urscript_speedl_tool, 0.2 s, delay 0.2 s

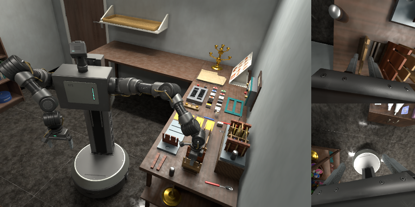R -495 902 784, 0 100 0, -100 0 4, 110. L 283 977 769, 0 100 0, 41 0 91, 30. Base. Camera 1063, 3 58 81, 100 -6 0

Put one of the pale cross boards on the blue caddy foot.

speedl(in_tool([0.000, 0.000, 0.000, 0.00, 0.00, 0.00]), a=5) # right
rq_move(0) # right
speedl(in_tool([0.000, 0.000, 0.000, 0.00, 0.00, 0.00]), a=5) # left
rq_move(255) # left
set_base([0.000, 0.000, 0.00])
